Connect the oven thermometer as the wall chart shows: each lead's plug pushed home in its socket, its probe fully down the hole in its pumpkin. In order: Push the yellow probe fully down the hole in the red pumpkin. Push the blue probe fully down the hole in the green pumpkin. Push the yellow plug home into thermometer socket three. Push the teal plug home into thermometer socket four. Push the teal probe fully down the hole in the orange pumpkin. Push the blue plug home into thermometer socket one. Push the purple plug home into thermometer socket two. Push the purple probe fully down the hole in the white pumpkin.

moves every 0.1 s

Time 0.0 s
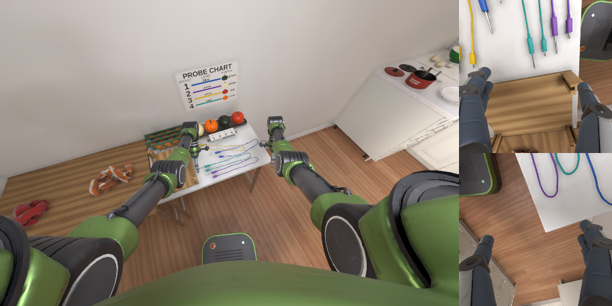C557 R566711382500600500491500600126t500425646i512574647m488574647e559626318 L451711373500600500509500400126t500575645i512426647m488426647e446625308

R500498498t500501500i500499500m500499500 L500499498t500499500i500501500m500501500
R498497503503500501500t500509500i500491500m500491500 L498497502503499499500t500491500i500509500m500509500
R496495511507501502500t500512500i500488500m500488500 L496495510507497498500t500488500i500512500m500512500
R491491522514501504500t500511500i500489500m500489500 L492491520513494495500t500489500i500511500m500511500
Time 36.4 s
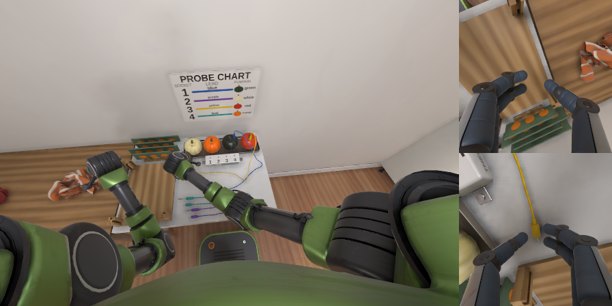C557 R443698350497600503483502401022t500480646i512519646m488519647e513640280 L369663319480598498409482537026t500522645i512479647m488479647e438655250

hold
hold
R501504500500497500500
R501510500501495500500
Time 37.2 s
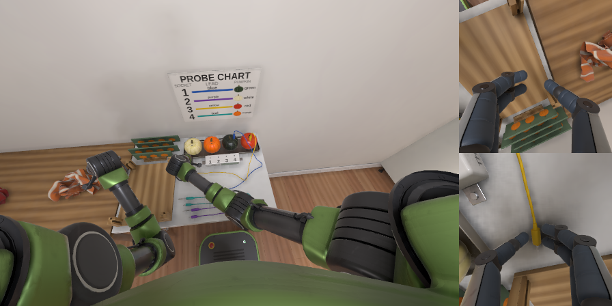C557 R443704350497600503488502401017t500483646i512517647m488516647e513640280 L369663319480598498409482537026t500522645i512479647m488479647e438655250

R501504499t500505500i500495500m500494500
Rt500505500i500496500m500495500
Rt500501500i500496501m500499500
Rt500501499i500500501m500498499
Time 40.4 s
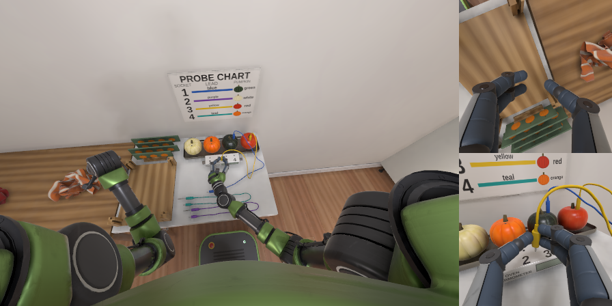C557 R491685360519505598598496481007t500488645i512512646m488512647e559655247 L369663319480598498409482537026t500522645i512479647m488479647e437655251

R514517538499507493500t500512495i500490495m500488495
R509513527498505497500t500513494i500488495m500487494
R505508513498503499500t500514494m500486494
Rt500509497i500492497m500490496
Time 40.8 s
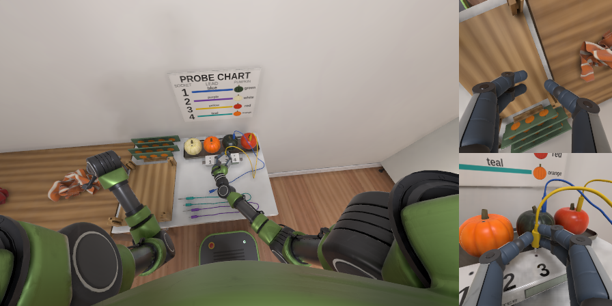C557 R495690371526504596596489474006t500489644i512512646m488511646e552655253 L369663319480598498409482537026t500522645i512479647m488479647e438655250

R502500500
hold
hold
R501500499
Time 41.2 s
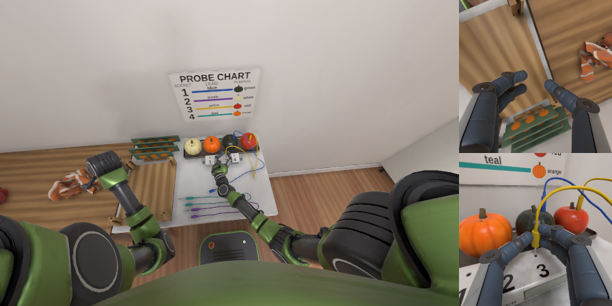C557 R496690372527505596596489474007t500488645i512512646m488511646e552655253 L369663319480598498409482537026t500522645i512479647m488479647e438655251

R501502499
R501504498
R501505498
R501505499
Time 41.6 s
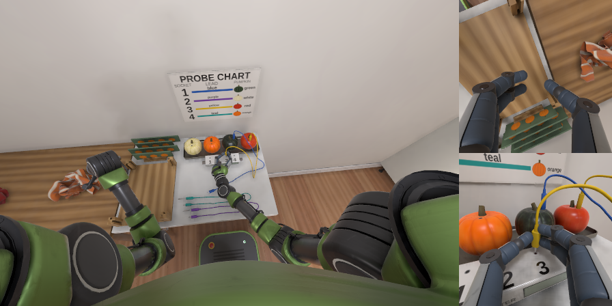C557 R496692371527505596596489474007t500488645i512512646m488511646e552655253 L369663319480598498409482537026t500522645i512479647m488479647e438655251

R501505499
R501504500
R501504499
R501504499
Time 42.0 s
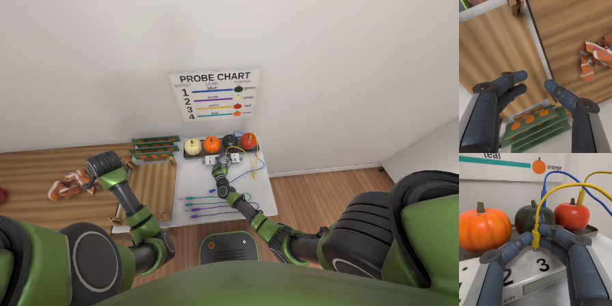C557 R496693372527505596596489474007t500488645i512512646m488512646e551655254 L369663319480598498409482537026t500522645i512479647m488479647e438655251

R501504499t500510496i500491496
Rt500512495i500489496m500488495
Rt500513494i500488495m500487494
Rt500514494m500486494 L501499500
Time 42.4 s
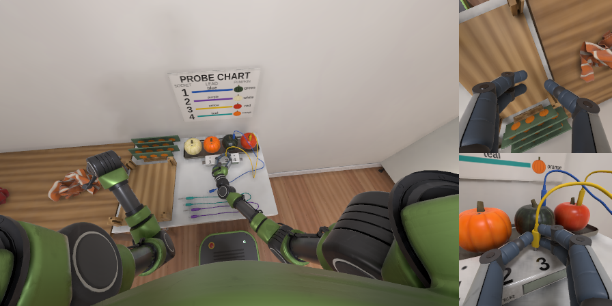C557 R496694372527505596596489474006t500488645i512512646m488511646e551655255 L369663319480598498409482537026t500522645i512479647m488479647e438655251

hold
Ri500487494
R501505499
R500508499
